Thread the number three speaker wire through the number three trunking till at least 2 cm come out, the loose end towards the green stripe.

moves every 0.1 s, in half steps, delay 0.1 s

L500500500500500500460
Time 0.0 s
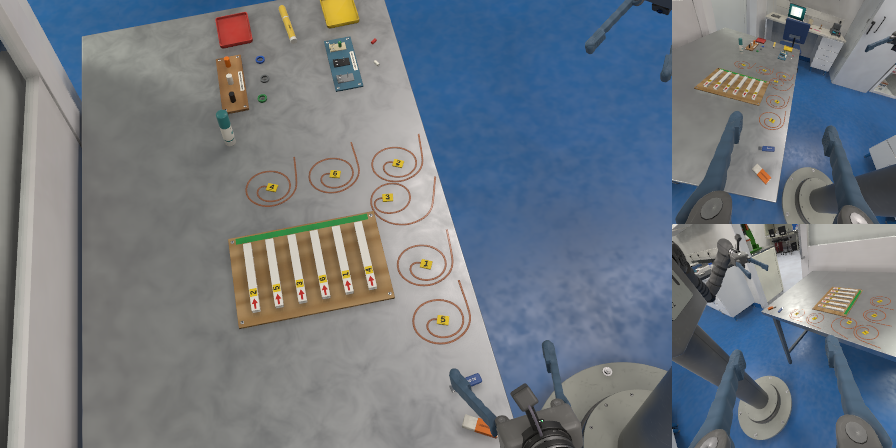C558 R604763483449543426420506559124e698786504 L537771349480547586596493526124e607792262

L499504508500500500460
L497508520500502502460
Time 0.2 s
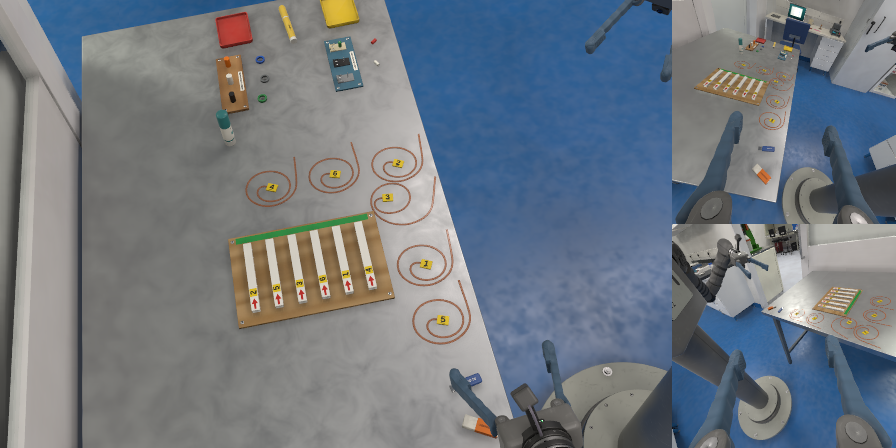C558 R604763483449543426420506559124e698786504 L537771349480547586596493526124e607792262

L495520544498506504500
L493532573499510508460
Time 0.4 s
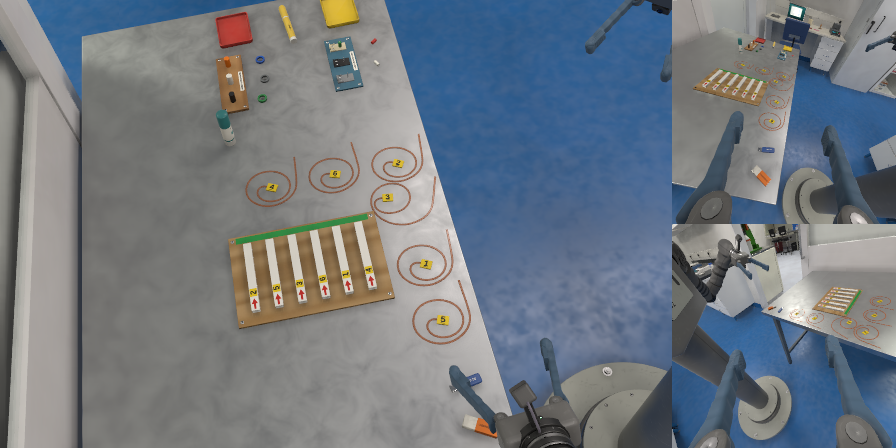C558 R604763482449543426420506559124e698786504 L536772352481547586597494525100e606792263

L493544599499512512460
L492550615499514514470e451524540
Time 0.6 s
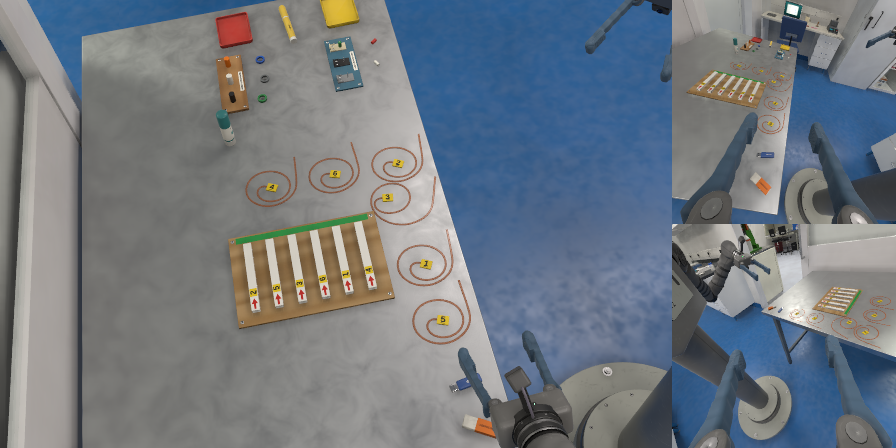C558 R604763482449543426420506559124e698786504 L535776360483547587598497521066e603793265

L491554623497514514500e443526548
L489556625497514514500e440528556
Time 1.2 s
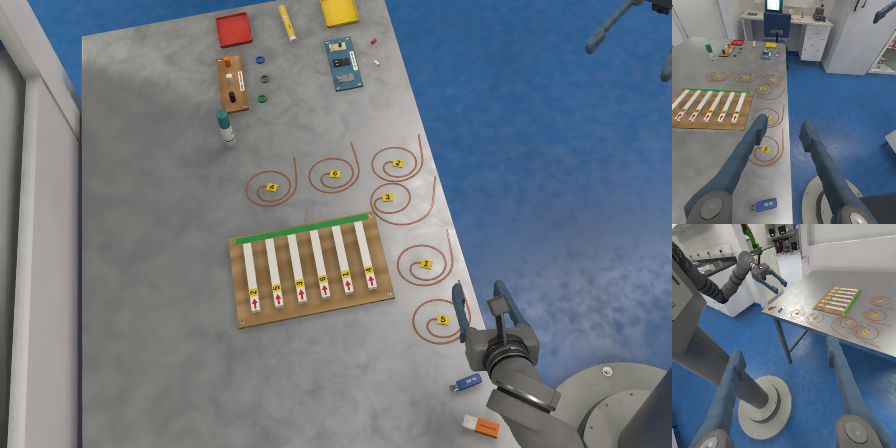C558 R604763482449543426420506559124e698786505 L533790392489547588599509508052e588801280

L489556627497516514500e452530592
L489556627497516514500
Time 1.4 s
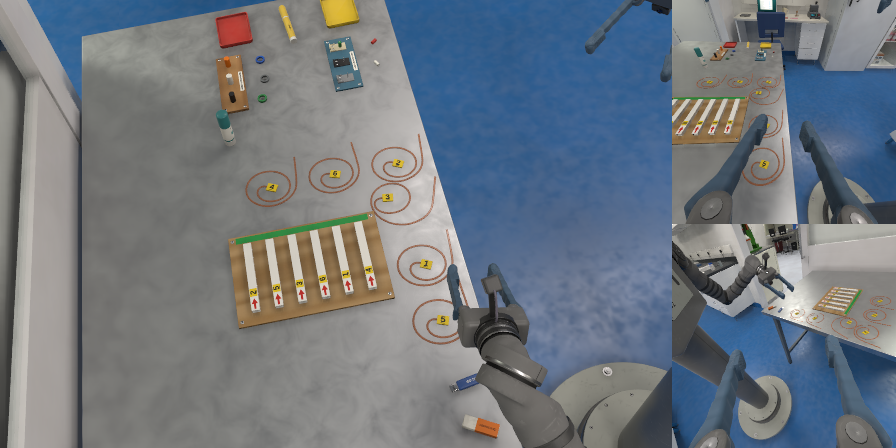C558 R604763482449543426420506559124e698786505 L532794401490547588599512504052e585802284

L489556627497516514500
L489556627497514514500
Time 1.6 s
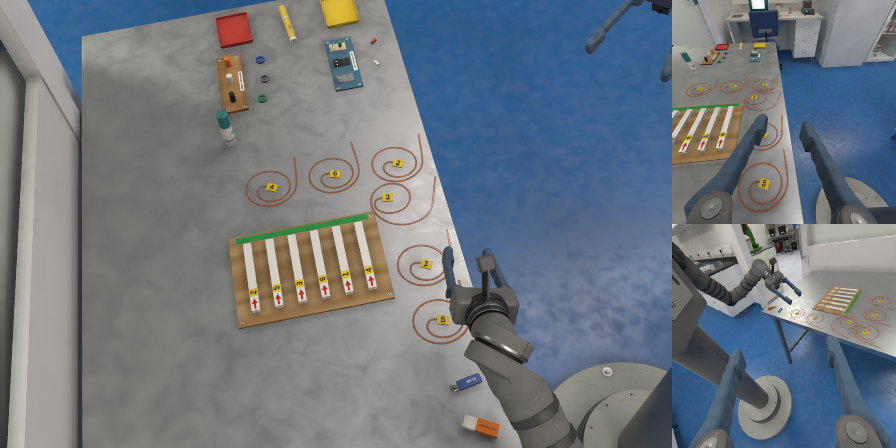C558 R604763482449543426420506559124e698786505 L531800414494547588598517498052e579805296

L489558625497514514500
L489558627497514514500e473514604
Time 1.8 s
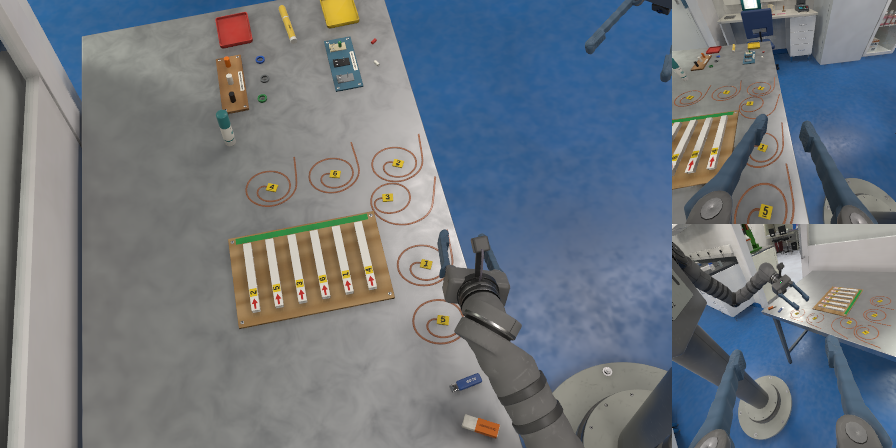C558 R604763482449543426420506559124e698786505 L530805425496548588597521493052e576806305

L489558627497514514500e477510608
L489556627499514514500e480504610
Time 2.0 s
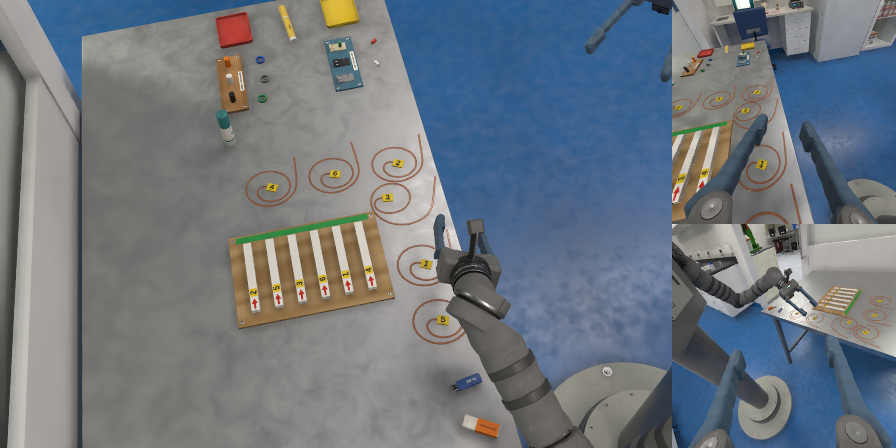C558 R604763482449543426420506559124e698786505 L529810436498549587596525489052e574807314

L489554623499514514500e479498606
L488552615497512514500e481492602
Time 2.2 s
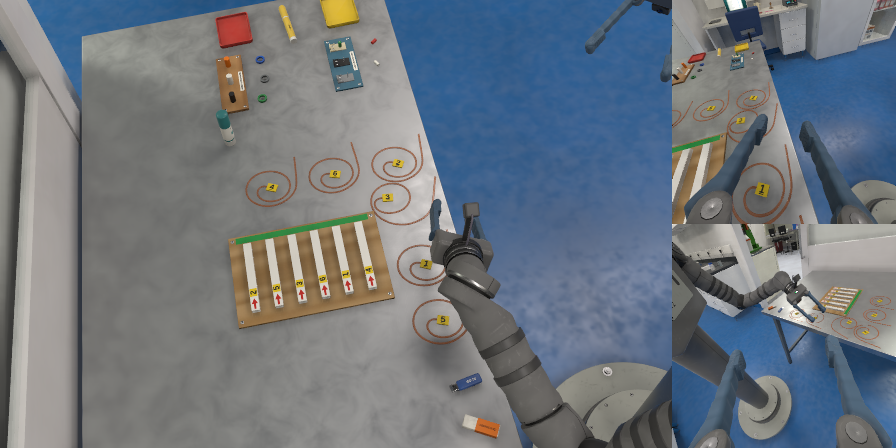C558 R604763482449543426420506559124e698786505 L528815447500549587594529484052e572807323

L491542595497510512500
L495530567499506508500
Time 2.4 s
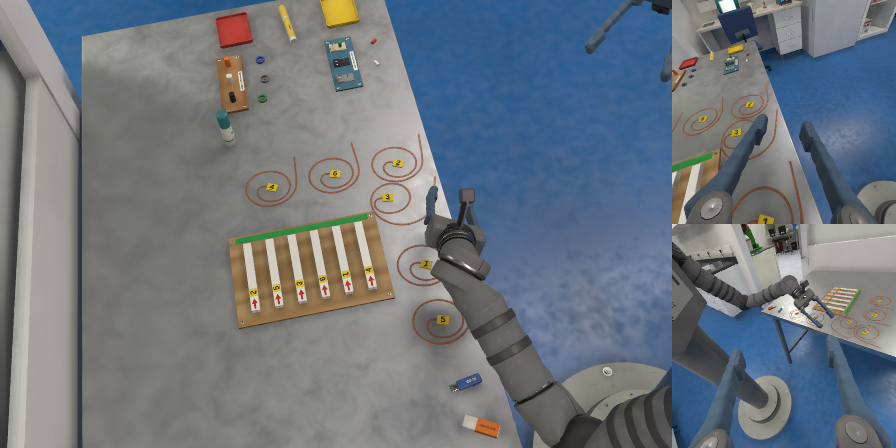C558 R604763483449543426420506559124e698786505 L527818454501549587593532481052e571807327

L497518538500504504500
L497510520
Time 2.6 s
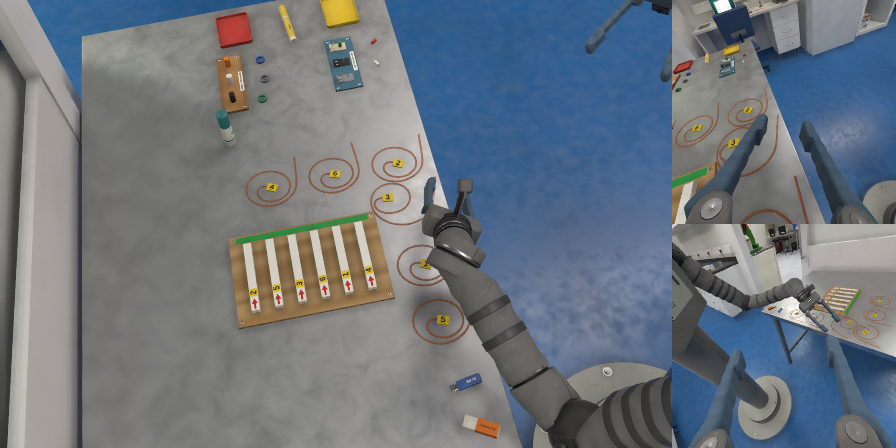C558 R604763482449543426420506559124e698786504 L527821460502550587592534479052e569806335

hold
hold
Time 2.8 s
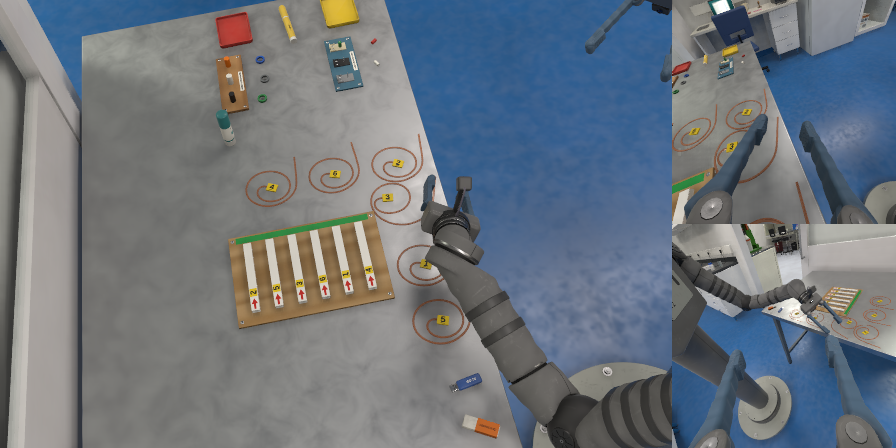C558 R604763483449543426420506559124e698786504 L526821461502549587592534478052e569805336

L500500502
hold
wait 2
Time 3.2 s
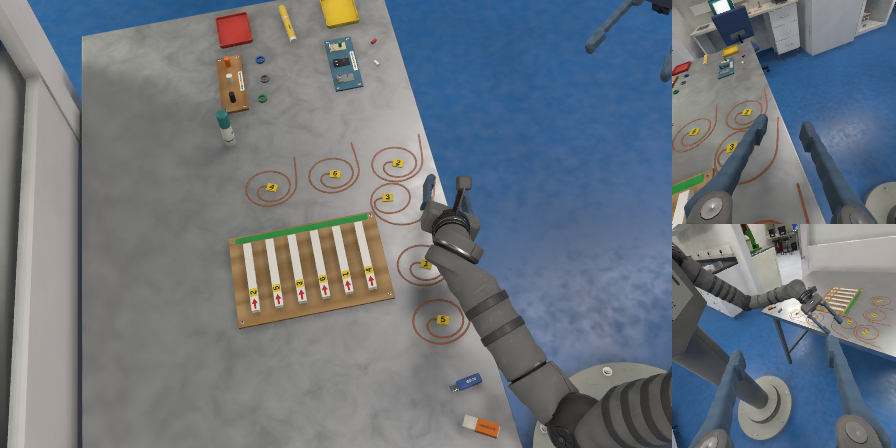C558 R604763483449543426420506559124e698786504 L526821461502550587592534479052e569805336

L502512504501504508510
L505524508503508516500
L507544512506510526500
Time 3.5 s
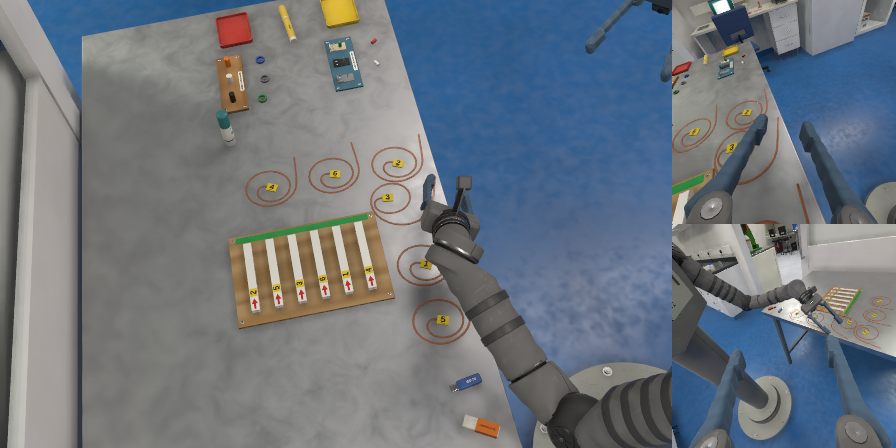C558 R604763483449543426420506559124e698786504 L526821462502549587591535478052e569805336

L507554512508512532500
L505554508508508532500
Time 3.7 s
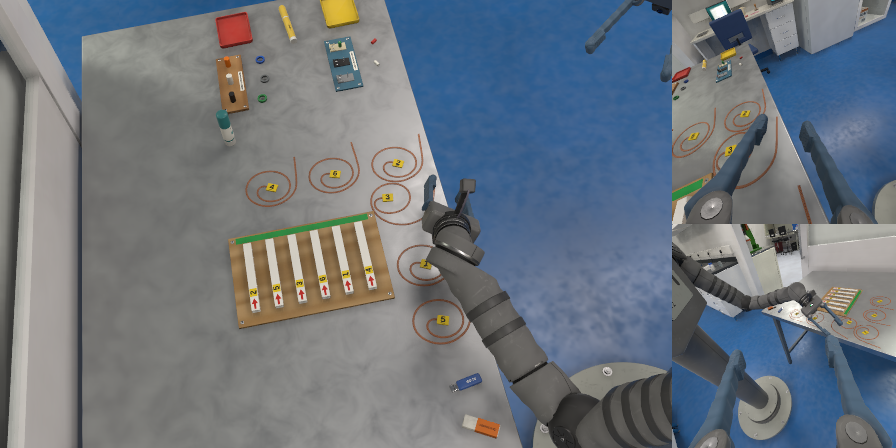C558 R604763483449543426420506559124e698786504 L527825462501548588588541476052e570806336

L502544504508504528500
L498526502505500518500
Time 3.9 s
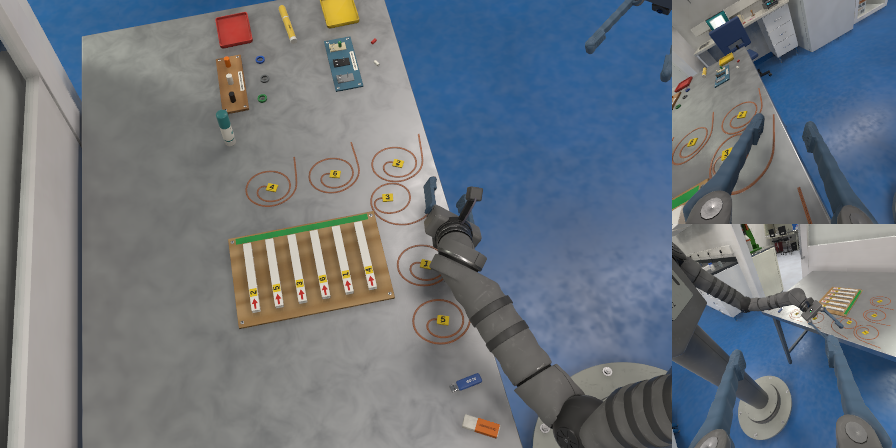C558 R604763483449543426420506559124e698786504 L527831463499546589581552474062e573808335

hold
hold
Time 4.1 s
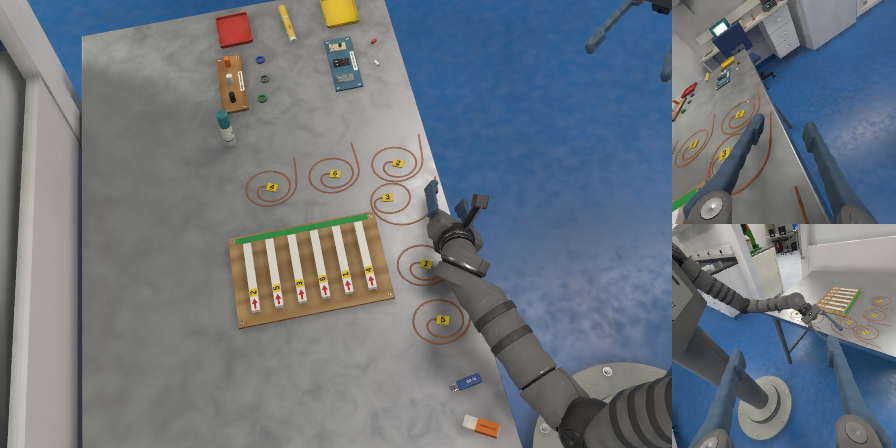C558 R604763483449543426420506559124e698786504 L527833464497544590579557475062e575809335

hold
hold
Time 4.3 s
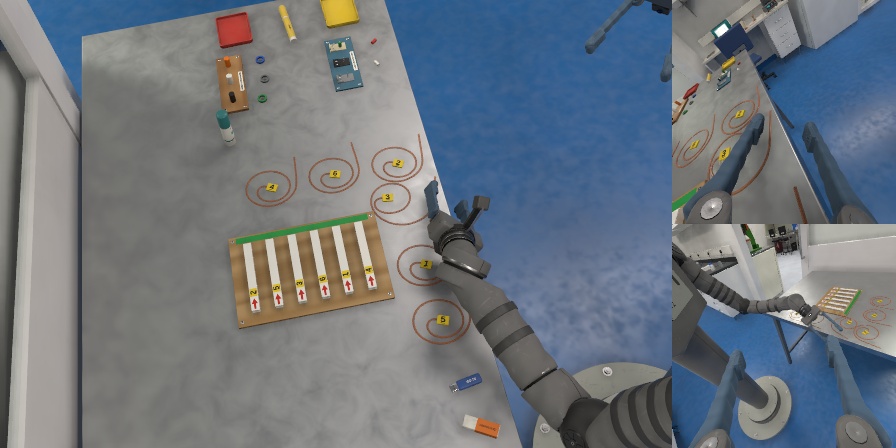C558 R604763483449543426420506559124e698786504 L527833464496544590578557475062e575809335

L500504500
L500508500
L500512500
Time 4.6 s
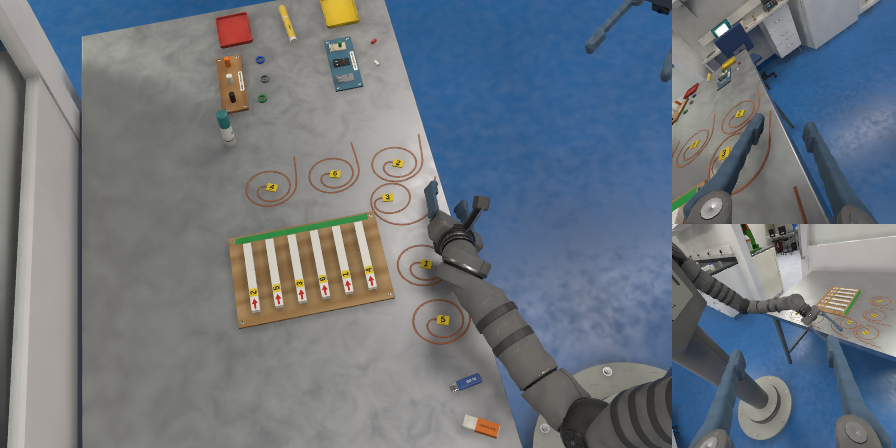C558 R604763483449543426420506559124e698786504 L527833464496544590578557475062e575809335

L500512500e510504503
L500514500
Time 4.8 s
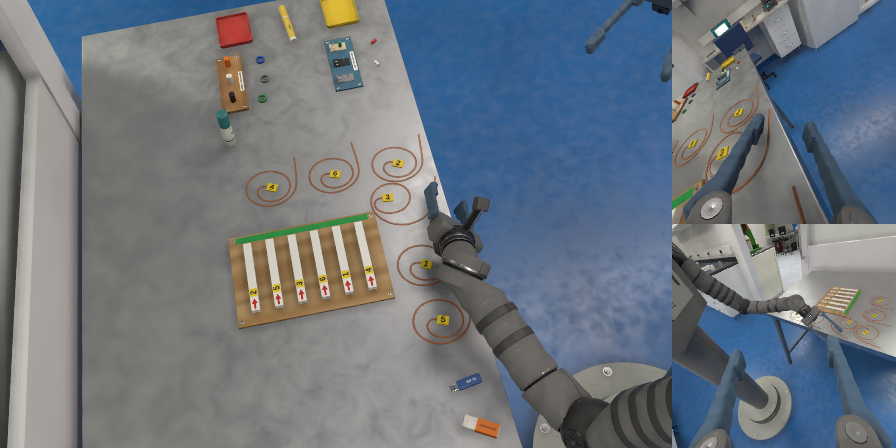C558 R604763483449543426420506559124e698786504 L527834464496544590578557475062e575809335

L500514500
L500514500
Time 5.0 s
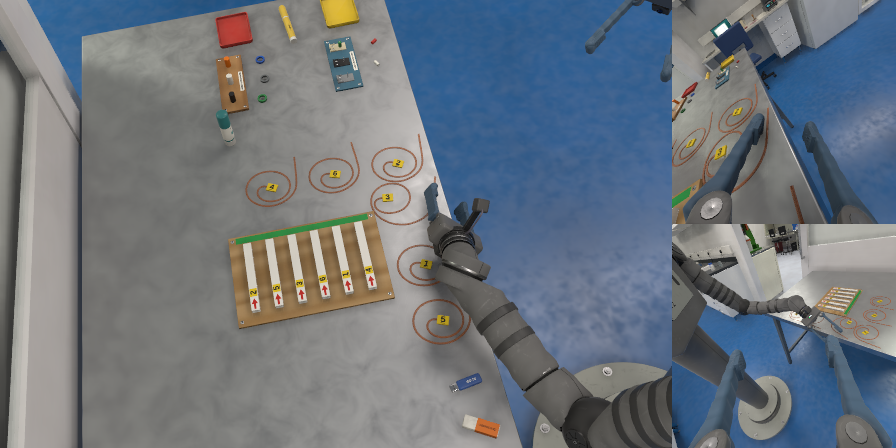C558 R604763482449543426420506559124e698786504 L527835464496544590578557475062e576809336

L500500500
hold
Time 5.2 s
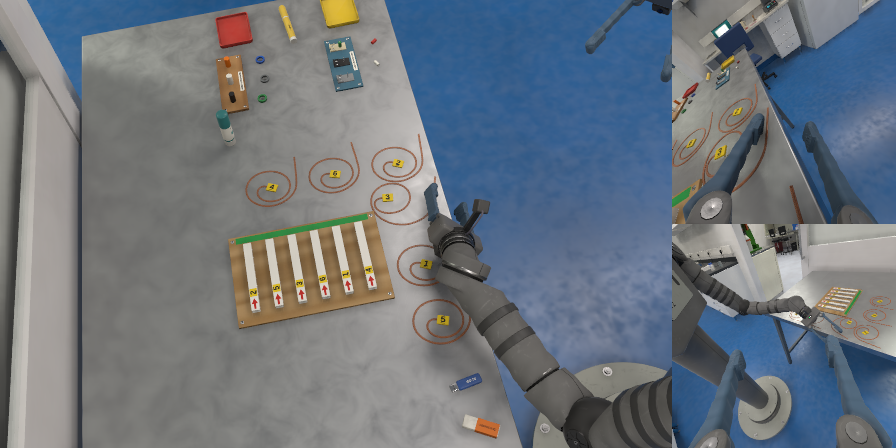C558 R604763482448543426420506559124e698786504 L527835464496543590578558476062e576810336

hold
hold
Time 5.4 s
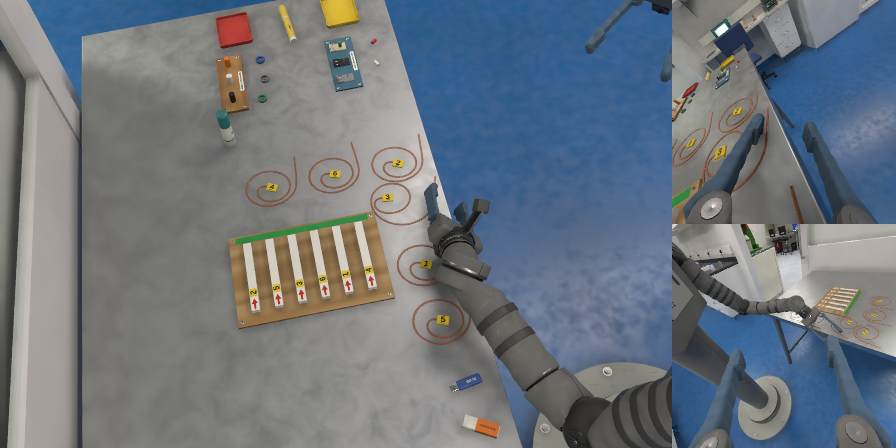C558 R604763483449543426420506559124e698786504 L527835464496544590578557475062e576809336

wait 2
L508502495502500500491
L514502493502502502482
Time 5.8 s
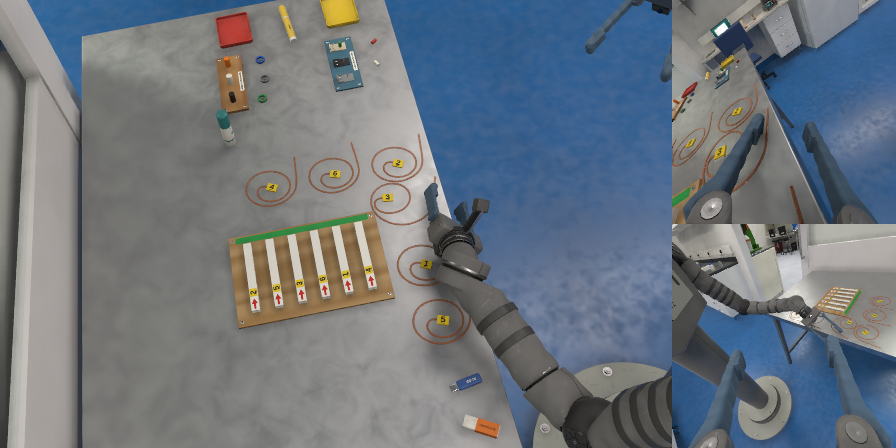C558 R604763483449543426420506559124e698786504 L527835464496544590578557475062e576809336

L515502491
L512498495500500500473
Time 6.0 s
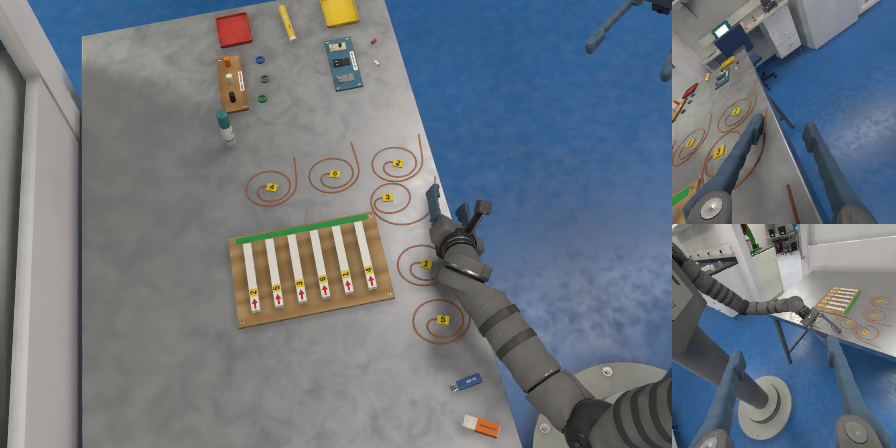C558 R604763483449543426420506559124e698786504 L528835463496543590577558476053e577810334

L512500497
L516506495498500496490
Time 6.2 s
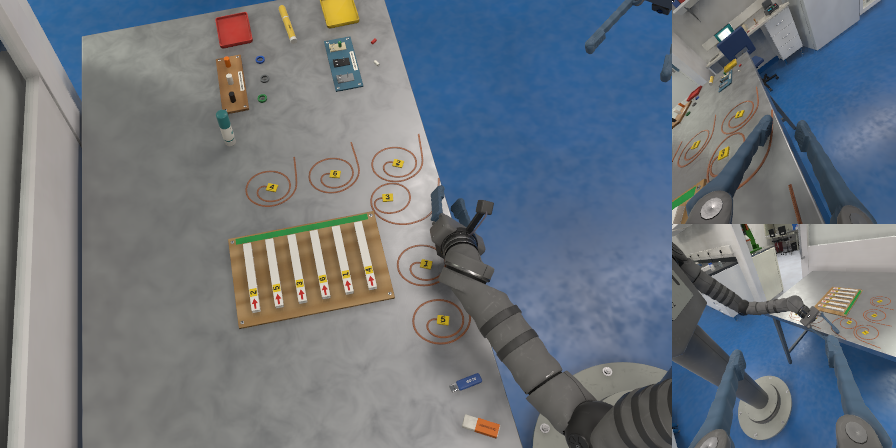C558 R604763483449543426420506559124e698786504 L528834463495542591577559477037e577810334

L514504497498502496500
L514506497498502496490
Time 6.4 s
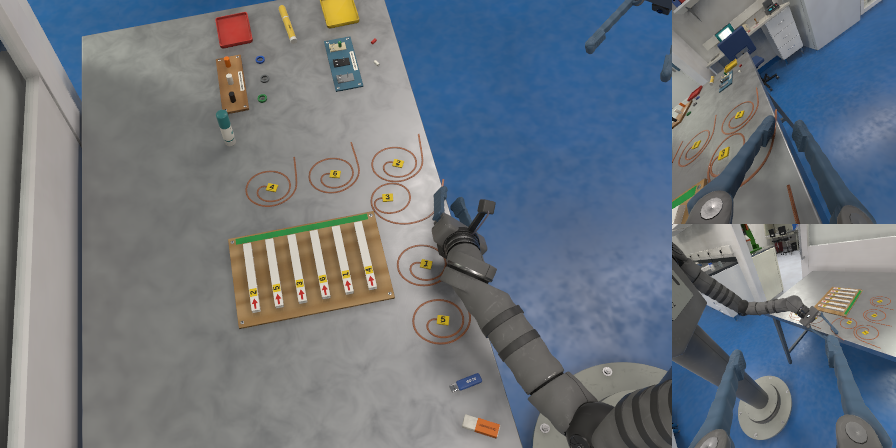C558 R604763483449543426420506559124e698786504 L529833463495542591577559477028e577810334

L512504499
L512506499498502496490
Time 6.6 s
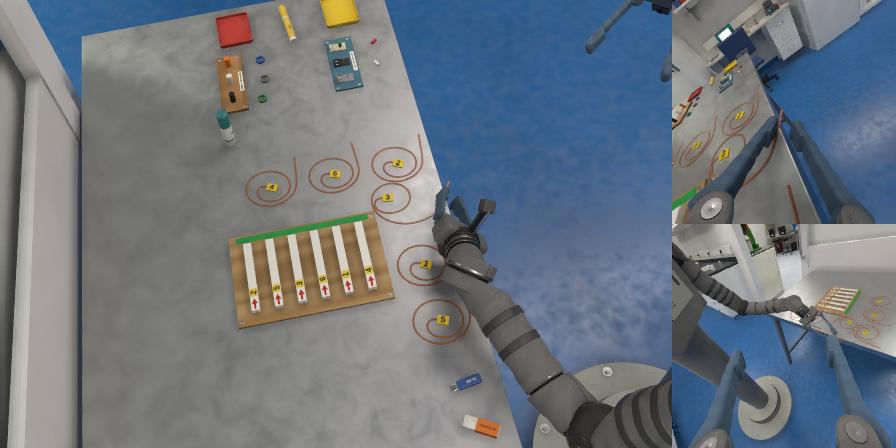C558 R604763483449543426420506559124e698786504 L529833463495542591577559477020e577810334

L510504501
L510508501498502496489
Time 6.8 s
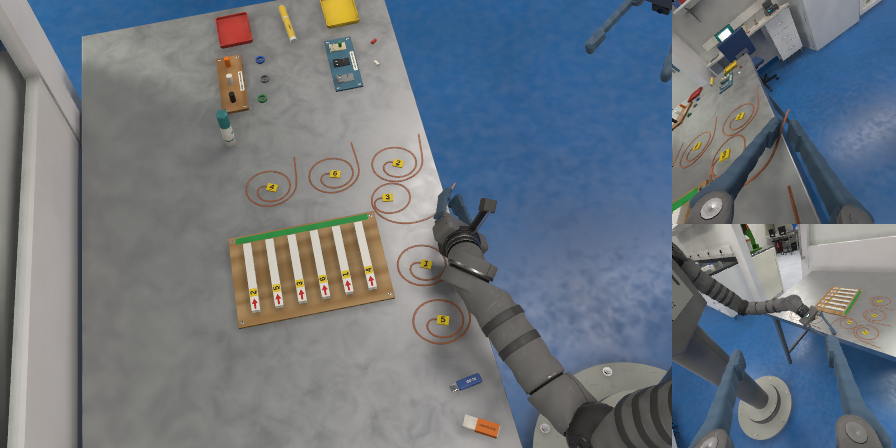C558 R604763482449543426420506559124e698786504 L529832463495542591577559477011e577810333

L508504501
L508506501
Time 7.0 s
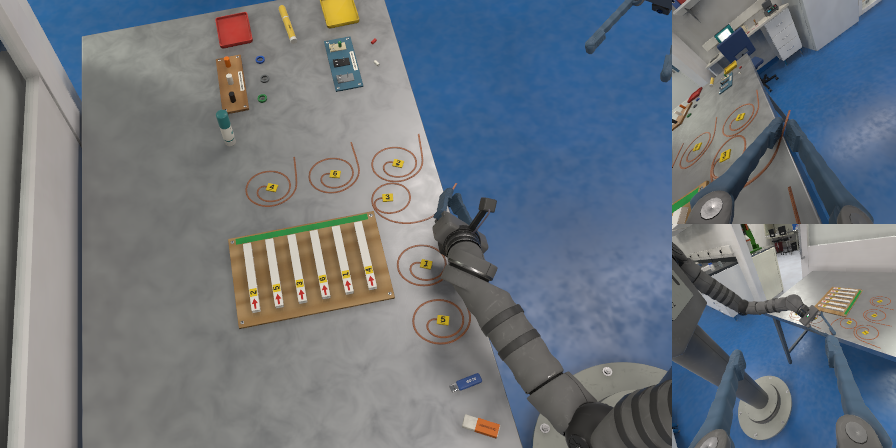C558 R604763482449543426420506559124e698786504 L529832463496542591577559476002e577810334

L502506504
L500504504
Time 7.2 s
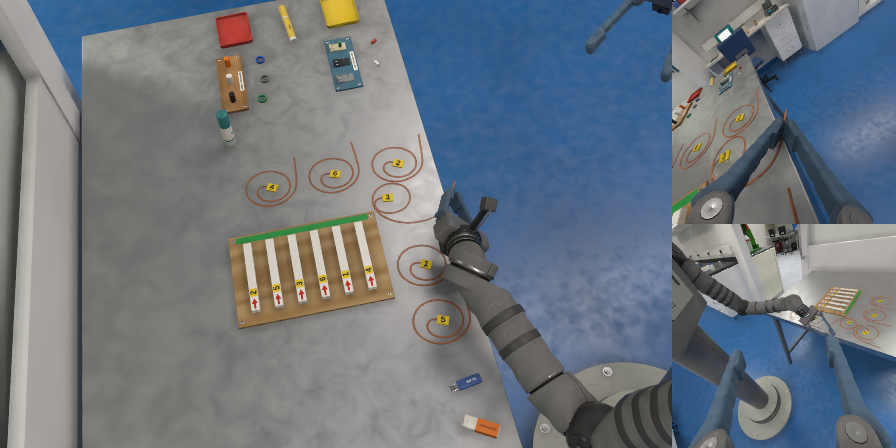C558 R604763482448543426420506559124e698786504 L530831463496542591577559476000e577810334

L500504504498500498500
hold
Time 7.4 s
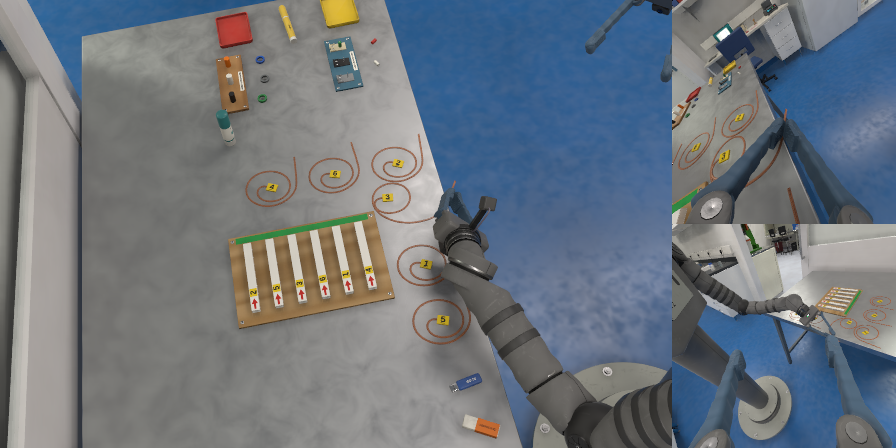C558 R604763482449543426420506559124e698786504 L530831463496543590578558476000e577810334

hold
hold
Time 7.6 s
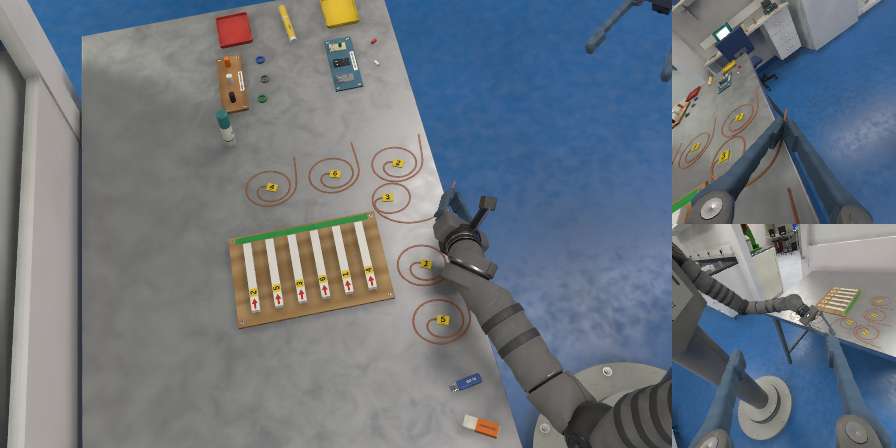C558 R604763482448543426420506559124e698786504 L530831463496543590578558476000e576810334

L500492504498500496500
L498478504497500492500
L494464502495500480500
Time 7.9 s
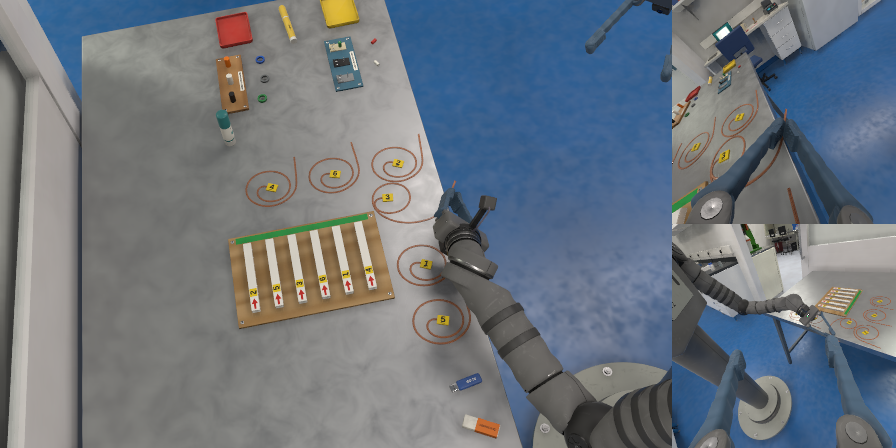C558 R604763482448543426420506559124e698786504 L530831463496543590578558476000e576810334

L488456501490500467500
L484454499487502459500
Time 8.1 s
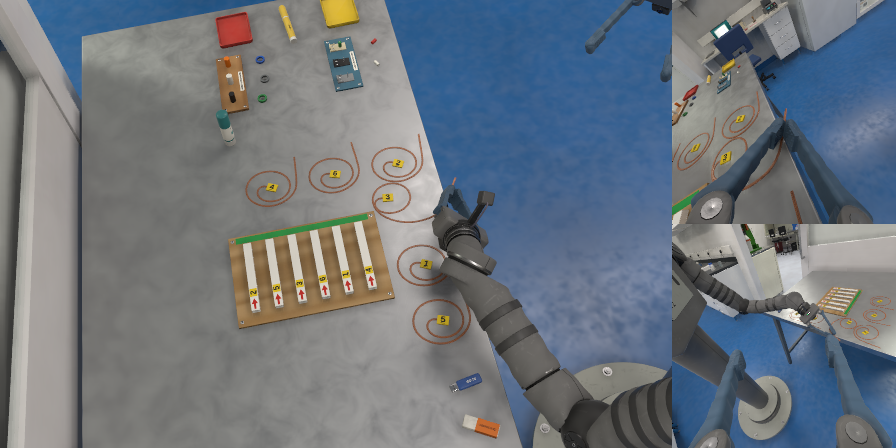C558 R604763483448543426420506559124e698786504 L529828464499545589582552475000e572807335

L484454499487502457500
L486458497487500461500e456464525
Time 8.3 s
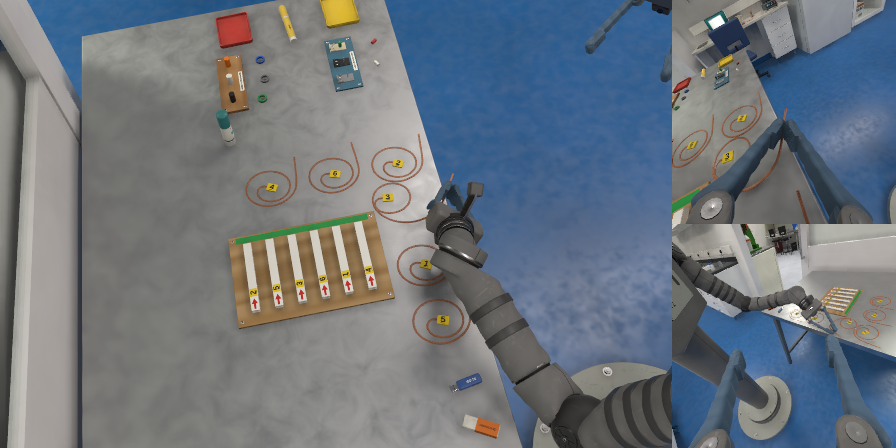C558 R604763483449543426420506559124e698786504 L528825464503548588586543473000e570806336

L488466497490500467500
L494478498492500478500
